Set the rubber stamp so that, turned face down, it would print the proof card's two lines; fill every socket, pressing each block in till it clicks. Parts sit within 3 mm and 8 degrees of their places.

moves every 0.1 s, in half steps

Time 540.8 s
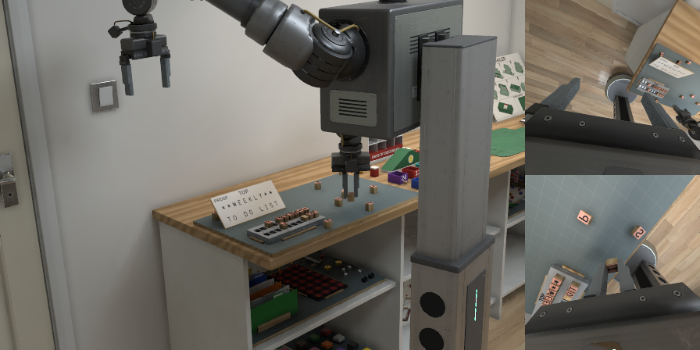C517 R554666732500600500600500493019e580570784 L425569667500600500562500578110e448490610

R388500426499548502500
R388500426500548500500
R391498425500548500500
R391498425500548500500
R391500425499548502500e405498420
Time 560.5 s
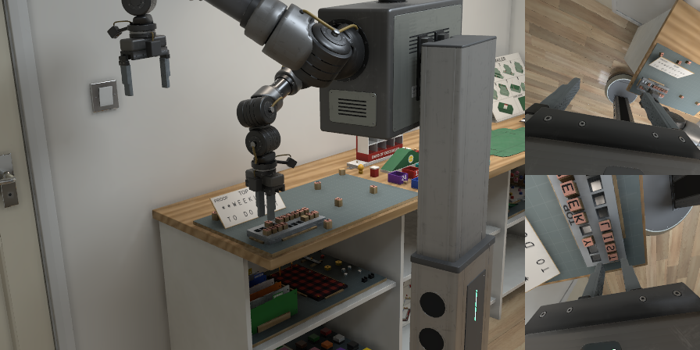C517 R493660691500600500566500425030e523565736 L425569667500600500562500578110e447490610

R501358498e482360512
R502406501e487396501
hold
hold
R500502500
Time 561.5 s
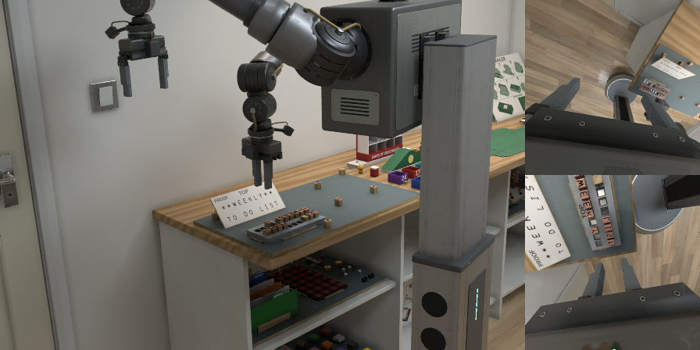C517 R492641687500600500569500428030e516546735 L424569661500600499559500581110e449490604

L497500491 B500500562
B500500569
B500500567
B500500562
B500500549
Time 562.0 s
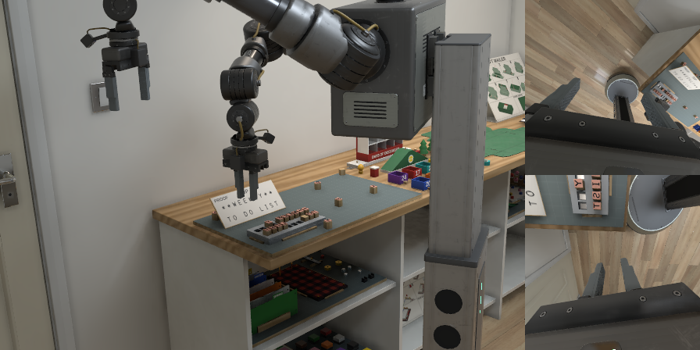C517 R482641664500600500585500447030e495546717 L422569622500600500539500592110e460490574

B500500535
B500500517
L499500504
R501500506 L500500507
hold
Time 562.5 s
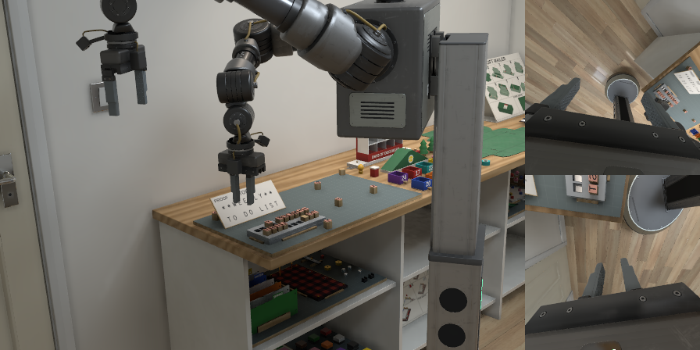C517 R480641658500600500588500452030e490546712 L423569613500600500532500595110e464490566

hold
hold
hold
hold
hold
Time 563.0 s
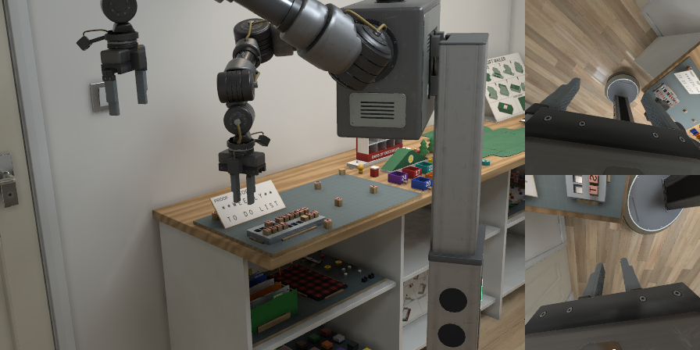C517 R480641658500600500588500452030e490546712 L423569613500600500533500595110e464490567

hold
R496500517500492500500
R489502534500482500500
R475506568500464500500
R465510597500448500500
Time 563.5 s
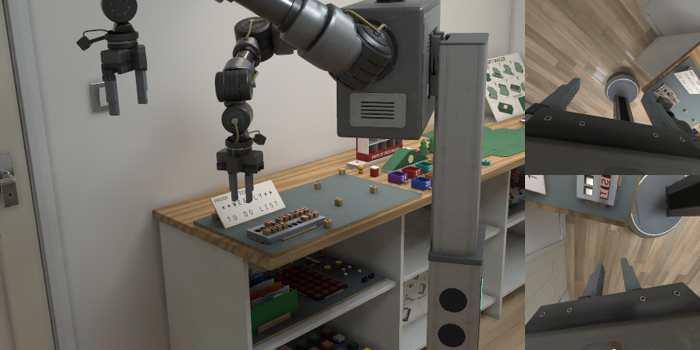C517 R478641664500600500593500463030e491545717 L423569613500600500533500595110e464490567

R458512621500436500500
R457512626500434500500
R456512628500432500500e522476578
R456510625500432500500e521474568
R457510626500430500500e523476562
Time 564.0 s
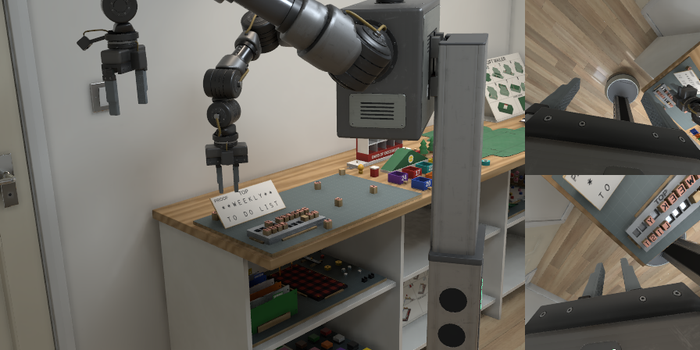C517 R469644691500600500599500511030e496541736 L423569614500600500533500595110e464490567

R456510625500432500500
R457514623500432500500e521502551
R456510625501432503500e524516550 Le500500500
R458512621501434503500e522524546
R461512614500438500500e517530531
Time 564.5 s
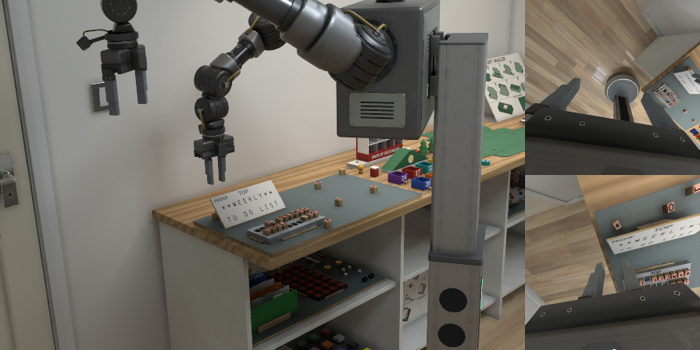C517 R458647722500600500578500563030e501541749 L423569613500600500533500595110e464490567

R470514589500450500500e508532520
R481514555500468500500e508528510
R490504525502484501500e504516505
R497494508e501502503
hold
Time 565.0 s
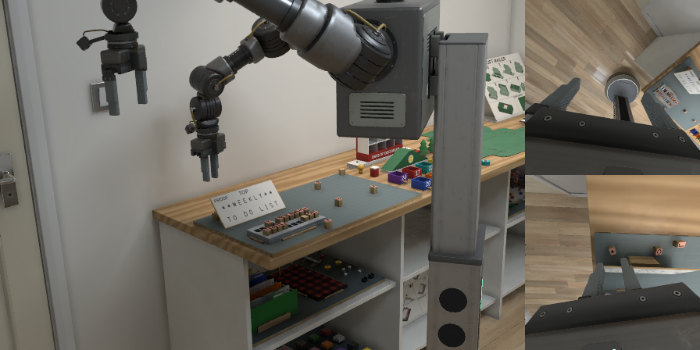C517 R453649738500600500555500584030e503546752 L423569613500600500533500595110e464490567

hold
hold
R500500500
hold
R501510498496496495494
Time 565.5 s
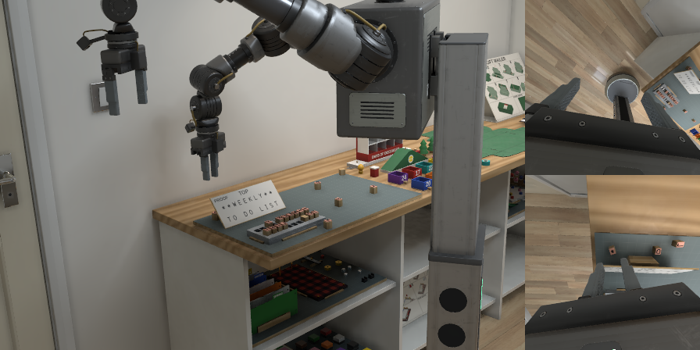C517 R453649738500600500555500584030e503546752 L423569613500600500533500595110e464490567

R499528497492492487500
R499548494488488479500e475560437
R500560493487486477500e467584407
R500560493489488480500e473586399
R499546494495494489500e485560427
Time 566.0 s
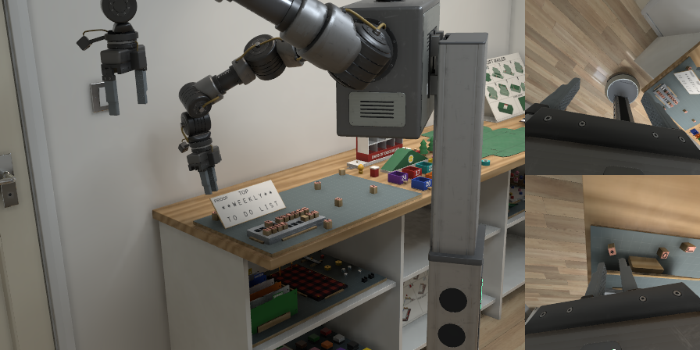C517 R453660737516598491547500588024e497560736 L423569613500600500533500595110e464489567

R498526499e494534462
R502510501
hold
hold
hold
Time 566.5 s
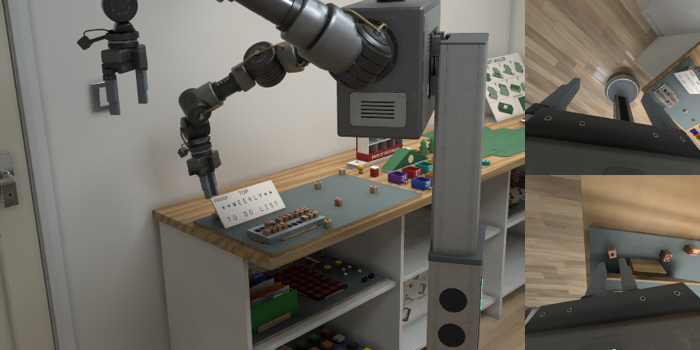C517 R453663736517598491546500589024e497564731 L423569613500600500533500595110e464490567

R501522498500498500500
R507544497500496500500
R512558494
R509554497
R508546496
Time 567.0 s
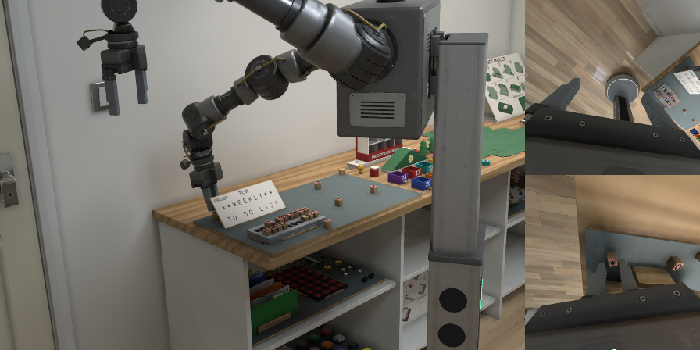C517 R454674736517598491545500589024e498573726 L423569613500600500533500595110e464490567

R506532499
R503518499
R503510499
hold
R500500500
hold
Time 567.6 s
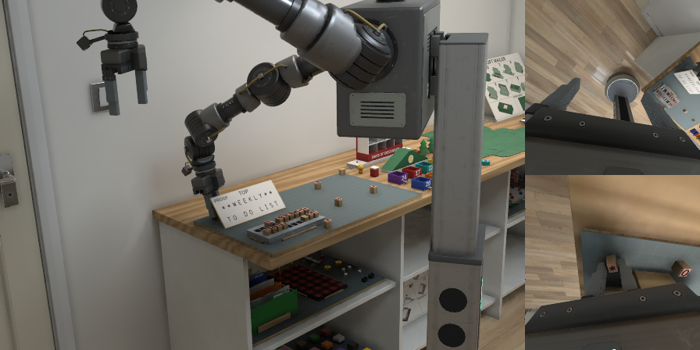C517 R455677735517598492545500589024e499577724 L423569613500600500533500595110e464490567

R500500500500498500484
hold
hold
hold
hold
hold
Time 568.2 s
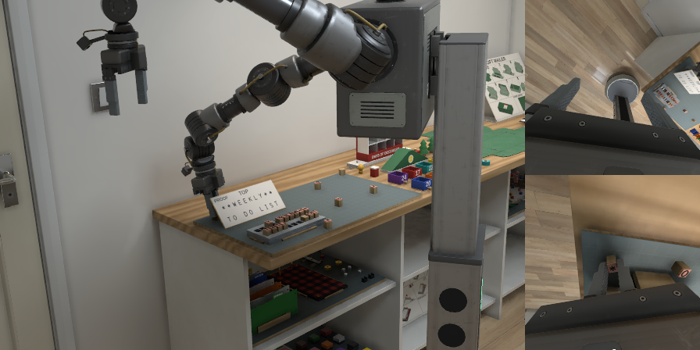C517 R455677735517598492544500590018e499578724 L423569613500600500533500595110e464490567

hold
hold
R499496502
R496480502
R492458504
R489434505
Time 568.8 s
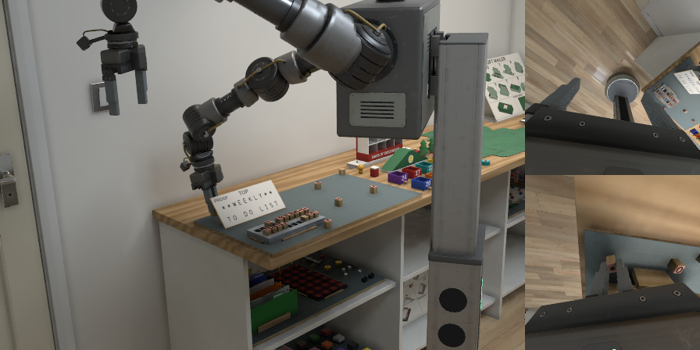C517 R454674736517598492544500590015e498574725 L423569613500600500533500595110e464490567

R488420506
R492412504
R500416500
R512436489498504499500
R526462477498508499500
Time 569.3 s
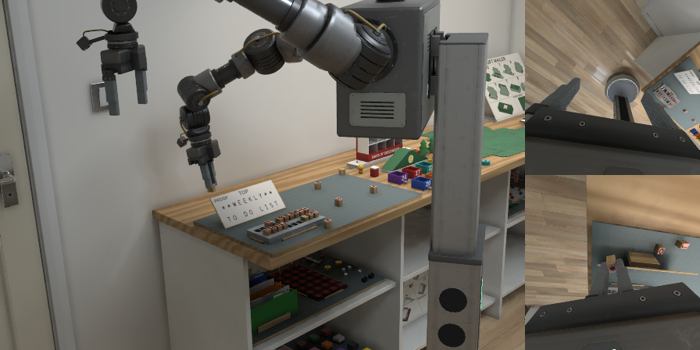C517 R454654735517598491545500589015e497556737 L423569613500600500533500595110e464490567

R546490451498514499500
R563504429500520500500
R576518414500524500500
R580526412500524500500
R580534412498524499500
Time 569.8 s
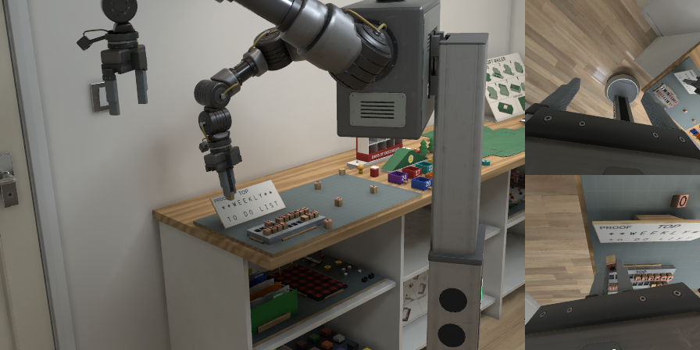C517 R470657717515598489560500580015e504556751 L423569613500600500533500595110e464490567

R579538413498524499500
R578540415498526499500
R574542420498524499500
R554534440500518500500
R534526461500510500500
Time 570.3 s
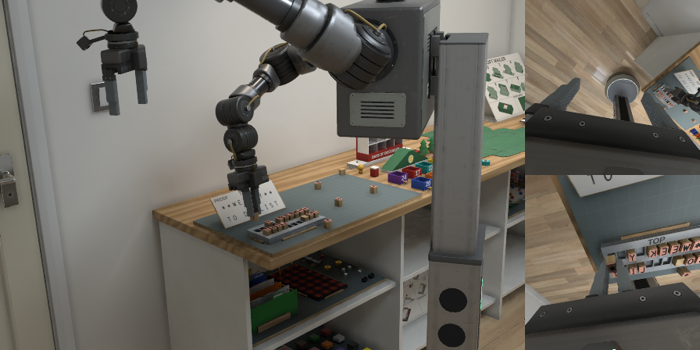C517 R486666699513598486574500567015e508568753 L423569613500600500533500595110e464490567

R516514480
R507506493
hold
hold
hold
R500498500500502500500
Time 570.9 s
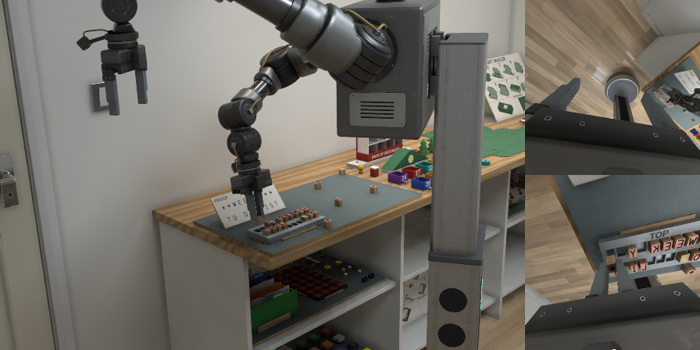C517 R488667698513598486574500567015e508570752 L423569613500600500533500595110e464490567

R500502500
R500514500
R500526500498502499500
R499528502
R498524499
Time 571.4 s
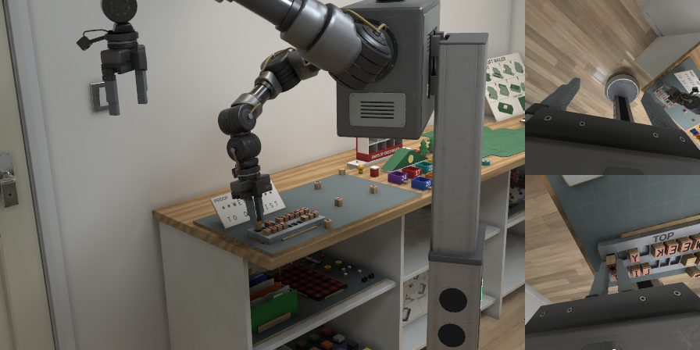C517 R487672698513598485576500566015e509573751 L423569613500600500533500595110e464490567

R498518499
R499516497
R500514500
R500514500
R500514500
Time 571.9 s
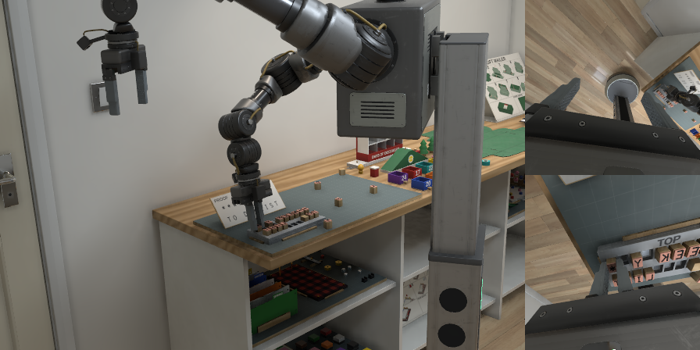C517 R487675698513598485576500566015e509575750 L423569613500600500533500595110e464490567

R500514500
R500516500
hold
hold
R500508500500500500510
R500502500500500500515
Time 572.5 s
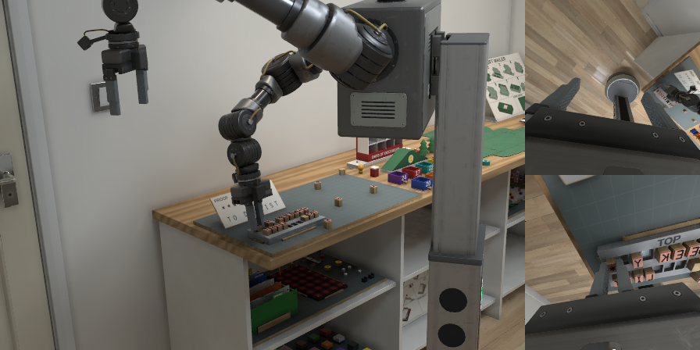C517 R487675698513598485575500566017e509575750 L424569613500600500533500595110e464490567

R500500500
hold
hold
R503496499499500502496
R500482500
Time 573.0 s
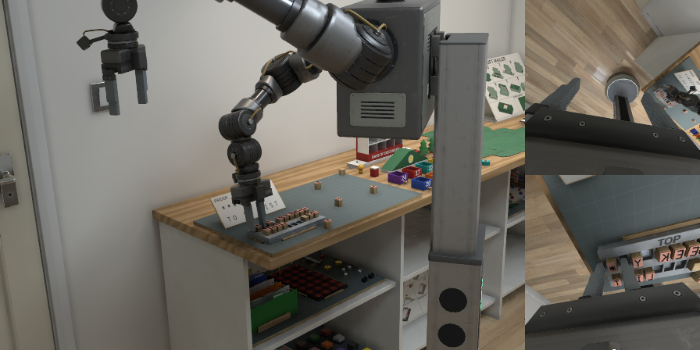C517 R487674698513598485575500566026e509575750 L423569613500600500533500595110e464490567

R498468503500500500500
R496462517502498501500
R496466538503498502500
R491468574505496503500e514458543
R485468606508494506500
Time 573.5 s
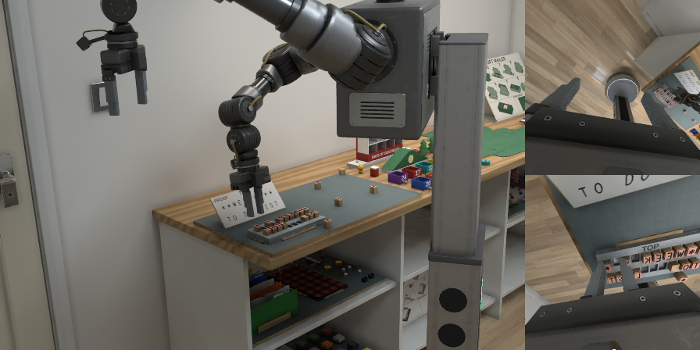C517 R486666707511599488574500567026e510569756 L423569613500600500533500595110e464490567

R482468628509494508500
R482468636509494508500
R480466639509494508500
R481468637509492508500
R481476633510492510500
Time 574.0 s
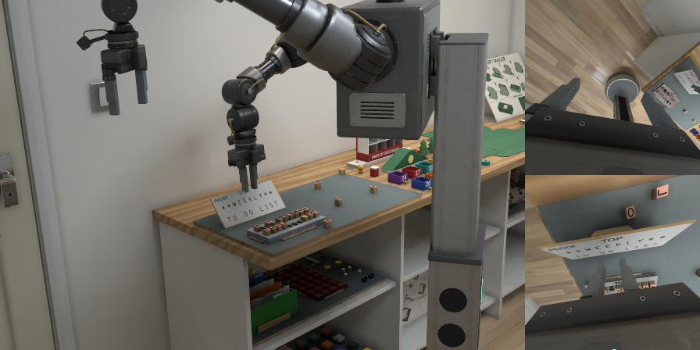C517 R481658740504600495570500571026e520558771 L423569613500600500533500595110e464490567

R482486626510494510500e537470538
R486500597507496507500
R491508566504496505500
R495510528
R498504511502500501500
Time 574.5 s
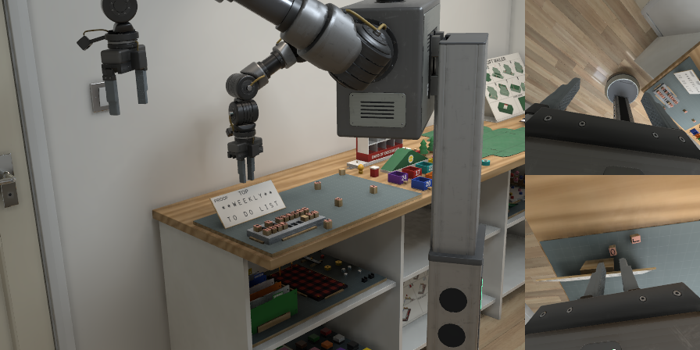C517 R479659758500600499568501574026e526555777 L423569614500600500533500595110e464490567

hold
hold
hold
hold
R500520500500496500500
R501542498500492500500
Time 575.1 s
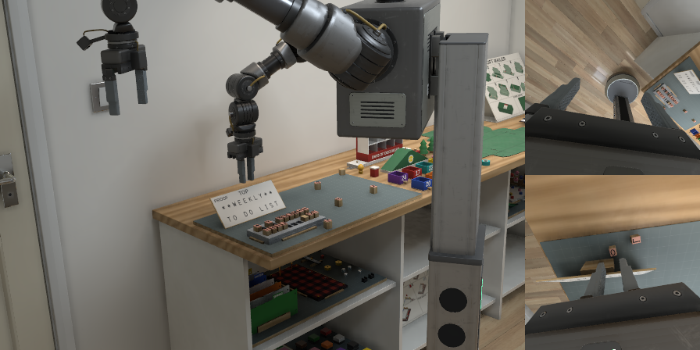C517 R479659758500600500567501574026e526555776 L423569613500600500533500595110e464490567

R503556499
R500554500
R500554500
R500552500
R500542500
